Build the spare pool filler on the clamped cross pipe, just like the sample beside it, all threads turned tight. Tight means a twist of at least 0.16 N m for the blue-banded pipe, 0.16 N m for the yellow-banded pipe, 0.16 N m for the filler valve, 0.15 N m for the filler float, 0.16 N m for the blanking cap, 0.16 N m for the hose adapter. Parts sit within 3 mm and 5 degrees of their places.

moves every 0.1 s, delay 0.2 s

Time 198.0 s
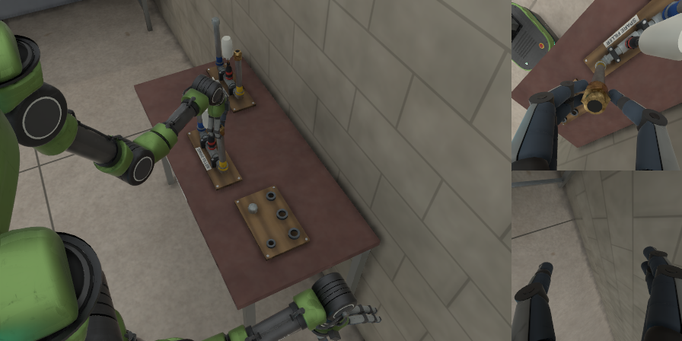C551 R554780351554583514579444524126t500425646i512574647m488574647e460730310 L464782524500600492514508599031t500526645i512478646m488478646e416722438

L499498499501425501500
L499498500502424501500t500501501
L499498500501424501500m500499500
L499498499501424501500
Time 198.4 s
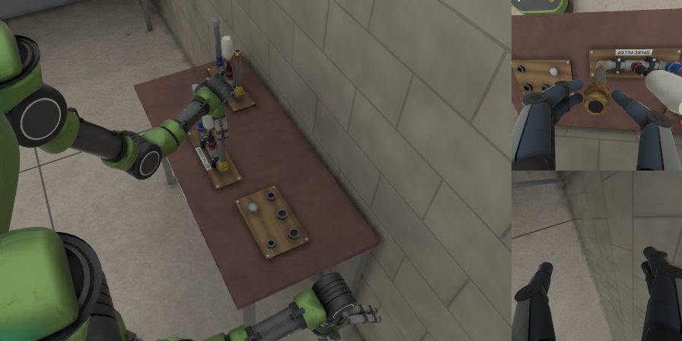C551 R554780351554583514579444524126t500425646i512574647m488574647e460730310 L464783524504600493447508585043t500532645i512472646m488472647e422717443

L499498499500424501500t500499500
L499498498500424501500
L499498498500424501500
L498498498500424501500
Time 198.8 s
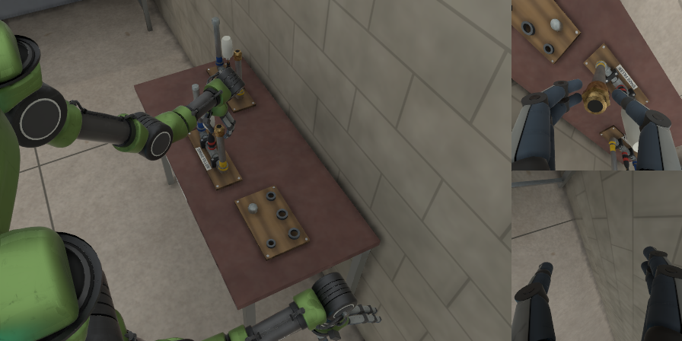C551 R554780351554583514579444524126t500425646i512574647m488574647e460730310 L465783524508600499402508517043t500531646i512471646m488471647e429706454

L498498498500423500500
L498497497500423500500
L498497497499423500500
L498497497499424500500
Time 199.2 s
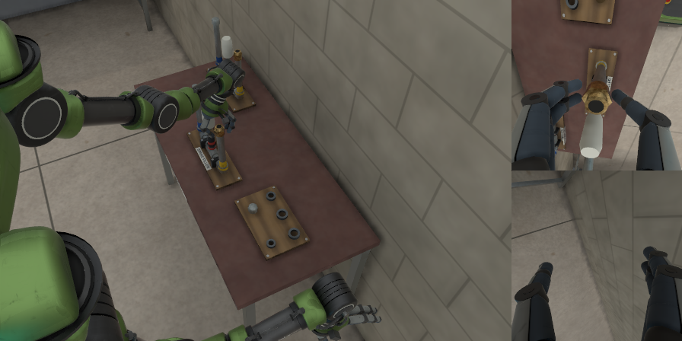C551 R554780351554583514579444524126t500425646i512574647m488574647e460730310 L465783524506600505422508438042t500531646i512471646m488471647e431695464

L499498498499424500500
L499499497499424500500
L499498498500424499500
L499498497500424499500
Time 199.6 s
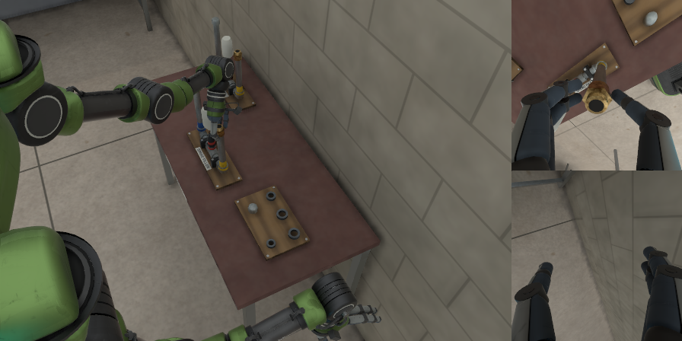C551 R554780351554583514579444524126t500425646i512574647m488574647e460730310 L465783524500600508495508400042t500531646i512471646m488471647e426698464

L499498497500424499500
L500498497499424499500
L500499497499424499500
L500499498500423499500
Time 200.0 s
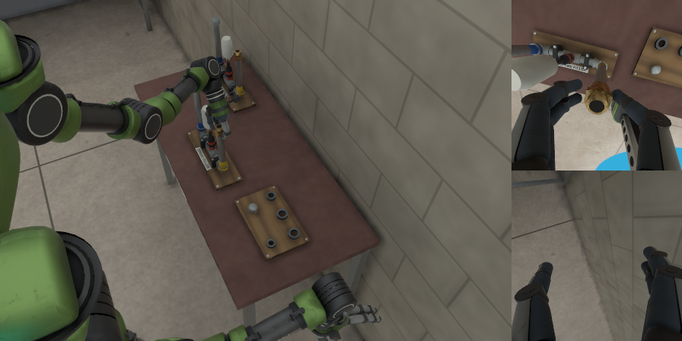C551 R554780351554583514579444524126t500425646i512574647m488574647e460730310 L464783525494600506571509430042t500531646i512471646m488471647e418711455

L500499498500423499500
L500499498501424499500
L500498498501426499500
L501498499501434499500
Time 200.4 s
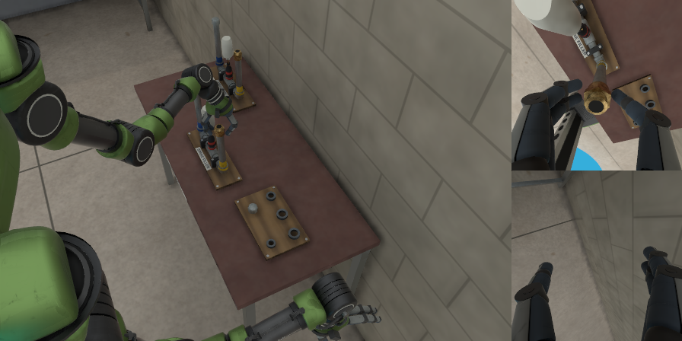C551 R554780351554583514579444524126t500425646i512574647m488574647e460730310 L464783524492600499599508508042t500531646i512471646m488471647e413719444

L501498499502445499500
L501499499501464499500
L501499499501481499500
L500499499
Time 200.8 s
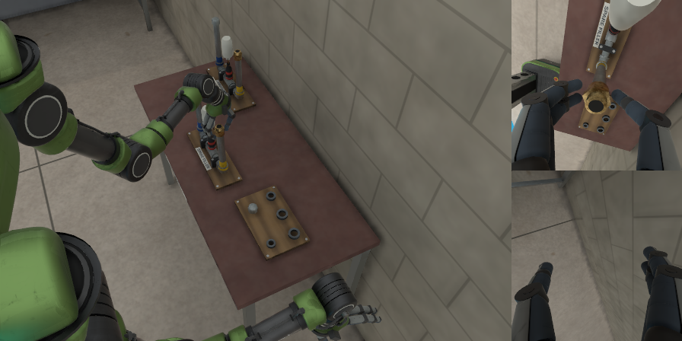C551 R554780351554583514579444524126t500425646i512574647m488574647e460730310 L464782524495600495570508571042t500531646i512471646m488471647e413722438

hold
hold
hold
Lt500495500i500504501m500505500
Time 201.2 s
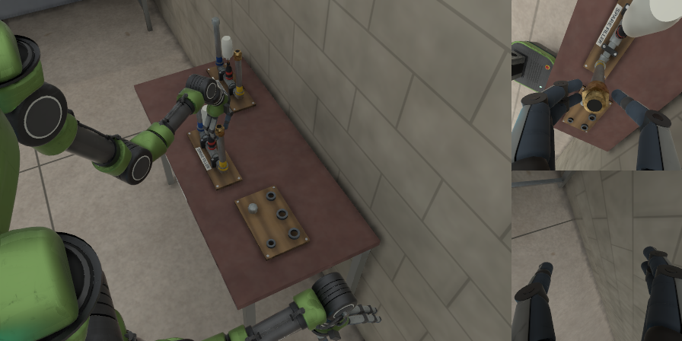C551 R554780351554583514579444524126t500425646i512574647m488574647e460730310 L465782524496600495562507578042t500531646i512471646m488471647e413722438

hold
Lt500495500i500504500m500505500
Lt500495500i500505500m500505500
Lt500495500i500506500m500505500
L499499499500502500500t500500499m500505500
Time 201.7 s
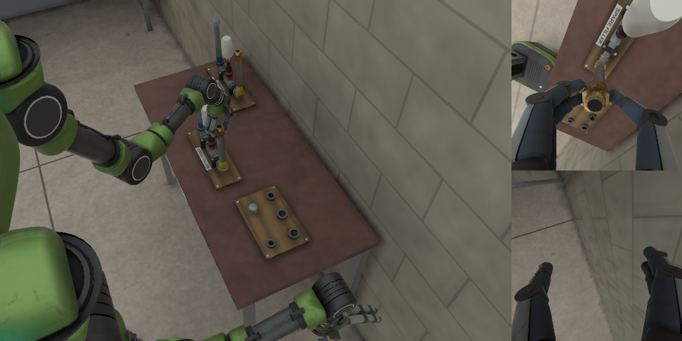C551 R554780351554583514579444524126t500425646i512574647m488574647e460730310 L465782524496600495562507578031t500525646i512476647m488477647e413722438

L499499498500514500500t500499500i500501500m500501500
L499499498500530501500t500489497i500507498m500507498
L499499498500549501500t500479493i500513495m500514495
L499499498500564500500t500473488i500519492m500519492
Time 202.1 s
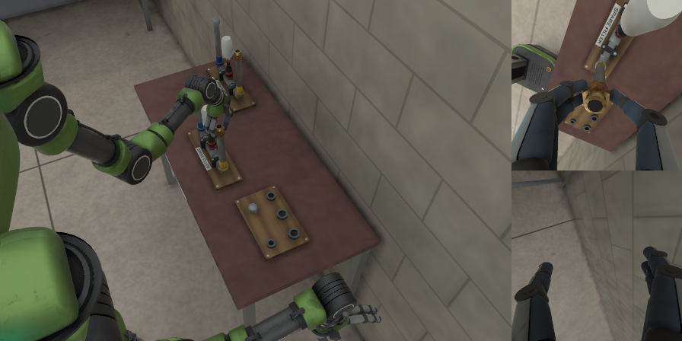C551 R554780351554583514579444524126t500425646i512574647m488574647e460730310 L465782524495600495571507570029t500525646i512479647m488479647e413722439

L499499498500573500500i500517493m500518493
L499499497500578499500t500474489i500517494m500518493
L499498497499579499500
L499498497499579499500
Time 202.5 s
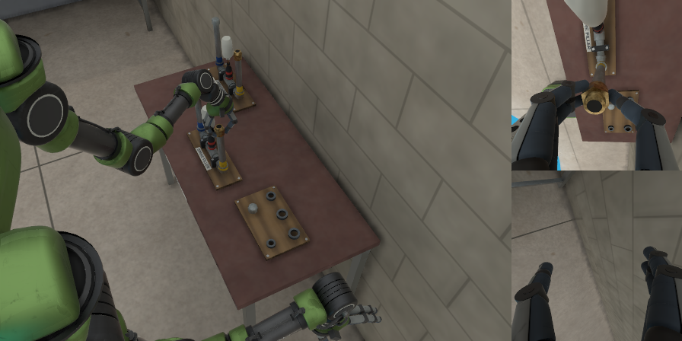C551 R554780351554583514580444524126t500425646i512574647m488574647e460730310 L465783524491600501599509493025t500522645i512481646m488480646e414718445

L498498498498579499500
L498498498499578500500
L498498498498570500500
L498498498499558500500
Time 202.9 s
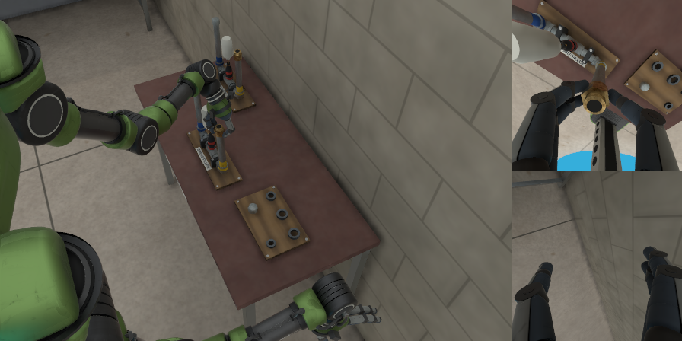C551 R554780351554583514579444524126t500425646i512574647m488574647e460730310 L465783524495600507559508420025t500522645i512480646m488481646e419709457

L499498499499539500500i500520492
L501498500m500513495
Li500523491m500511496
R500500499 L502498500500504500500
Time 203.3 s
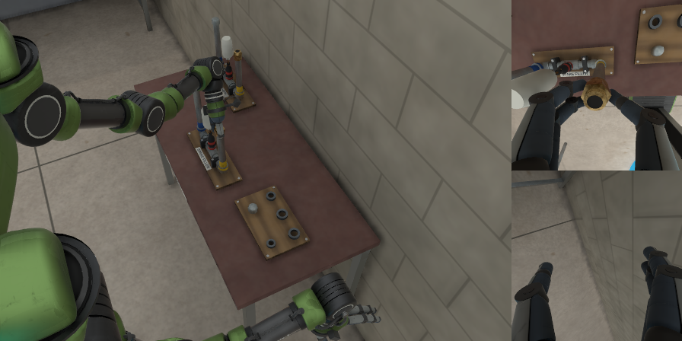C551 R554780351554583514579444524126t500425646i512574647m488574647e460730310 L463783524498600507524507403023t500522645i512477647m488485645e423702463

hold
hold
hold
Lt500487495i500513496m500505498
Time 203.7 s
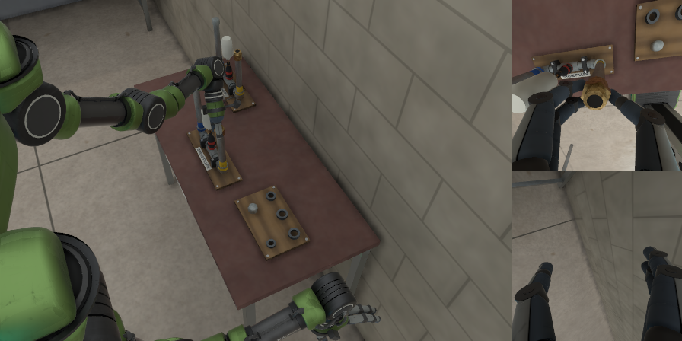C551 R554780351554583514579444524126t500425646i512574647m488574647e460730310 L463783523498600506521506402023t500522645i512477647m488486645e423701463

Lt500501500i500501500m500501500
L504498501t500502500i500499500m500498500
Lt500502500i500498500m500497500
L504498500501501500500t500503500i500496500m500496500
L502497499501499500500t500507500i500492500m500489500
L500490498500490500500t500511500i500492500m500485500
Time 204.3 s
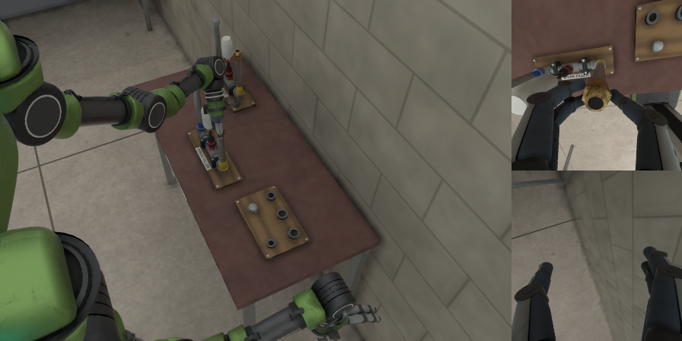C551 R554780351554583514580444524126t500425646i512574647m488574647e460730310 L465783524499600507520507402032t500526645i512474647m488480646e424700464

L500480496500478500500t500508500m500484500
L501469492500462500500t500504501m500491501
L504463483500450500500m500498501
L511467466499444500500
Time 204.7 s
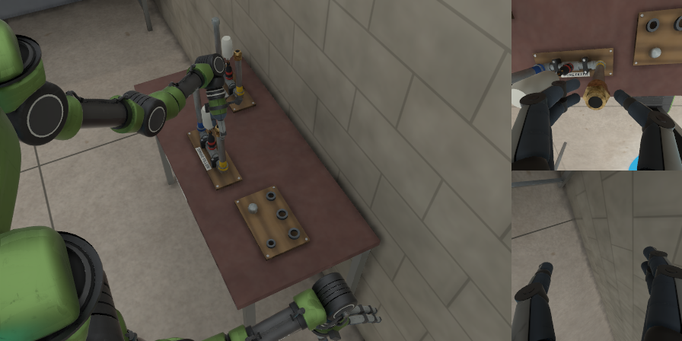C551 R554780351554583514580444524126t500425646i512574647m488574647e460730310 L465778524497600507538507408051t500535645i512467647m488465646e422705460

L518476449499445499500t500499500m500502500
L523491435499451498500
L525505429499458498500
L524521429499466498500
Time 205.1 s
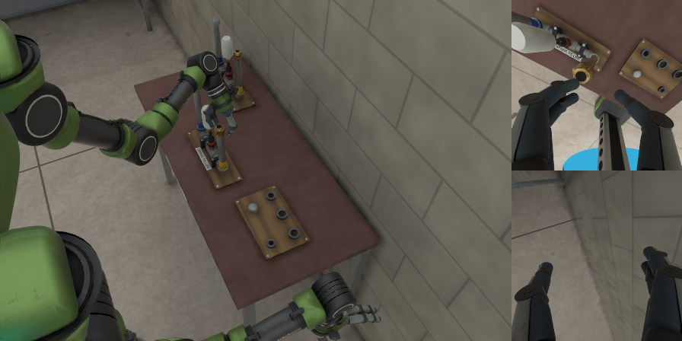C551 R554780351554583514579444524126t500425646i512574647m488574647e460730310 L469770511494600504584507445051t500534646i512467647m488466647e416719443

L523533433499471498500
L521543438500476499500
L520549442500479499500
L519553445500482499500
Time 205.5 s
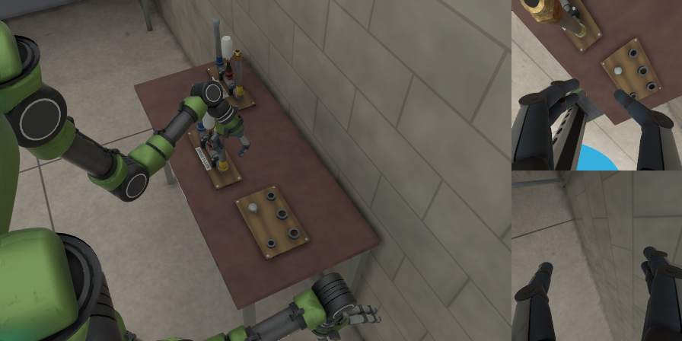C551 R554780351554583514579444524126t500425646i512574647m488574647e460730310 L477779490495600501597505478050t500534646i512467647m488467647e410728424

L518556448500484499500
L517557450501485499500
L516559451501486500500
L515559451501487500500
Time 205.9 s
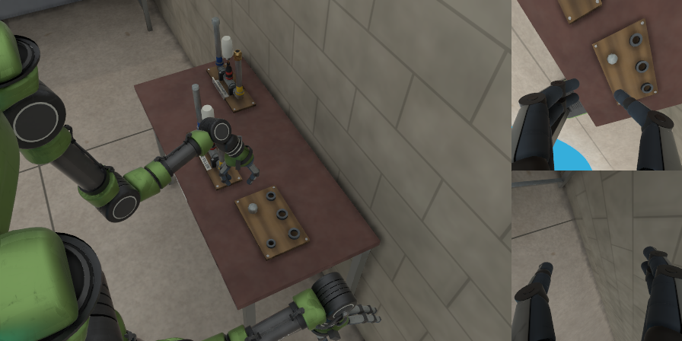C551 R554780351554583514579444524126t500425646i512574647m488574647e460730310 L484796473495600500600505497050t500534646i512467647m488467647e407731414

L516559452500488499500
L515557455500489499500
L513553459500490499500
L510544469501492499500
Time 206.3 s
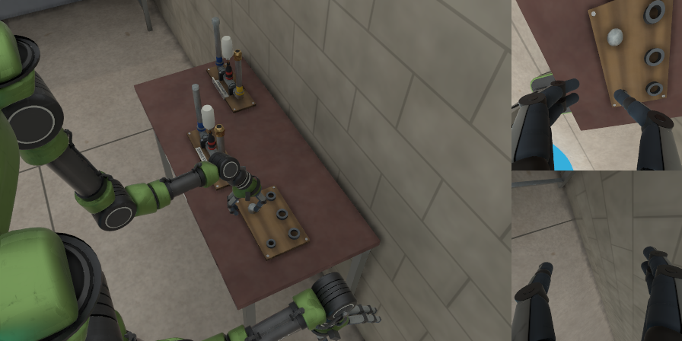C551 R554780351554583514579444524126t500425646i512574647m488574647e460730310 L489816458495600499599505512050t500534646i512467647m488467647e407731410

L506534478
L504520488500497499500
L501510494500499500500
L500503497
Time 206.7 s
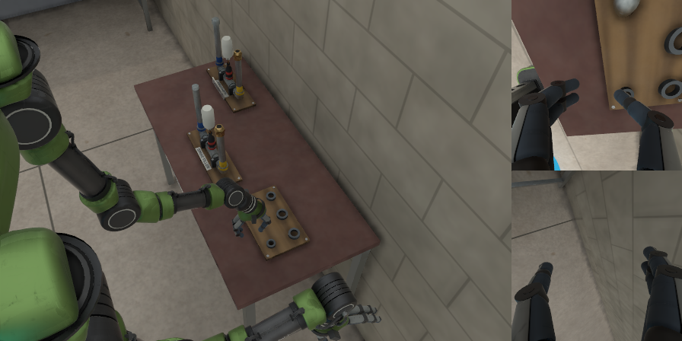C551 R554780351554583514579444524126t500425646i512574647m488574647e460730310 L492828450495600500598505519050t500534646i512467647m488467647e410731410

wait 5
L500499500
hold
hold
hold
B500501500
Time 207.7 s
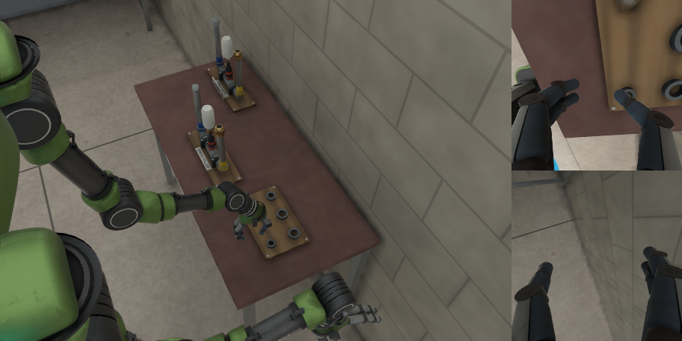C551 R554780351554583514579444524126t500425646i512574647m488574647e460730310 L492829450495600499598505519050t500534646i512467647m488467647e411730410

B504508500
B510521500
B517536500
B522547500
B524551500
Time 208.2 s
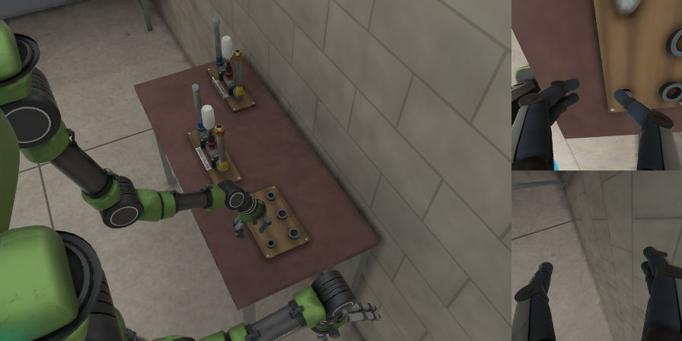C551 R554780358554583515579444524126t500425646i512574647m488574647e460730319 L492828457495600500598505519050t500534646i512467647m488467647e411730419

B523548500
L499500499 B520542500
B514529500
B507514500
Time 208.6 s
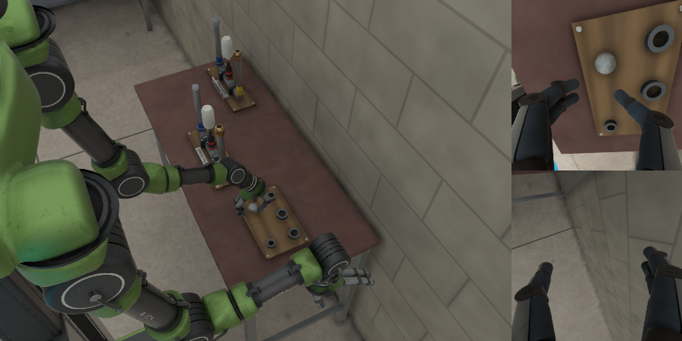C551 R554780381554583513579444524126t500425646i512574647m488574647e460730341 L492830479495600499598505519050t500534646i512467647m488467647e411730441

hold
hold
hold
hold
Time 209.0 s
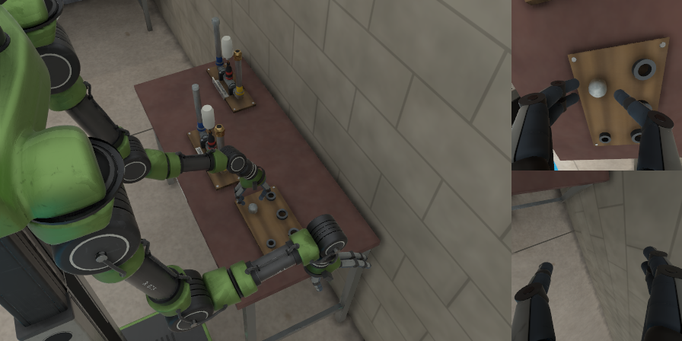C551 R554780385554583514579444524126t500425646i512574647m488574647e460730344 L492829484495600499598505519050t500534646i512467647m488467647e411730445

hold
hold
hold
hold
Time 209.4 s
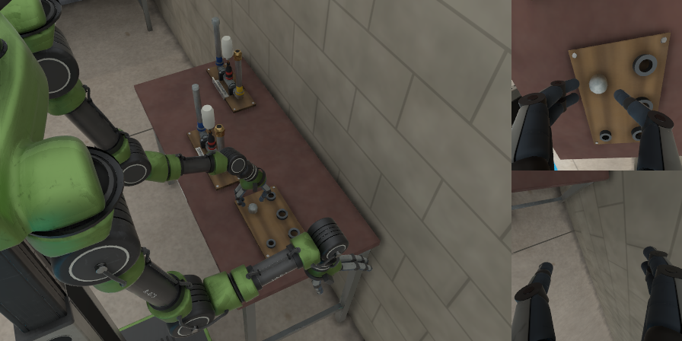C551 R554780386554583514579444524126t500425646i512574647m488574647e460730345 L492829485495600499598505519050t500534646i512467647m488467647e411730445

hold
hold
hold
L500502498
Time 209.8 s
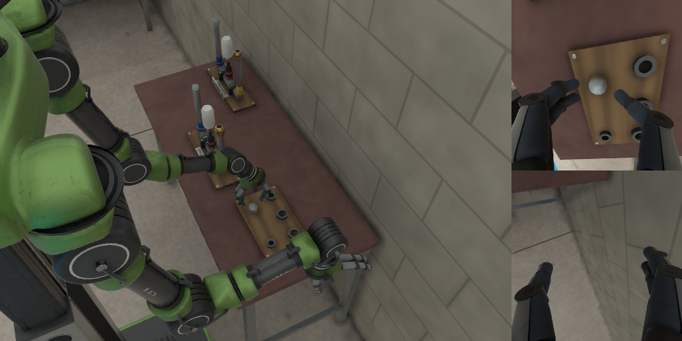C551 R554780385554583514580444524126t500425646i512574647m488574647e460730344 L492829484495600499598505519050t500534646i512467647m488467647e411730445

L501505496500501500500
L501510494
L502516494500501499500
L501521495500501499500
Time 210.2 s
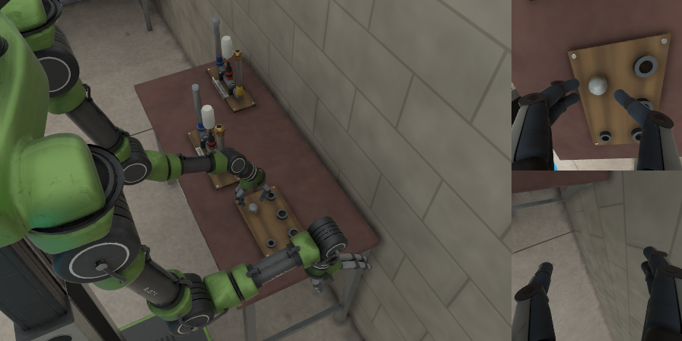C551 R554780385554583514579444524126t500425646i512574647m488574647e460730345 L492830484495600499598505519050t500534646i512467647m488467647e412730445

L501524497
L500521498
L500516499
hold
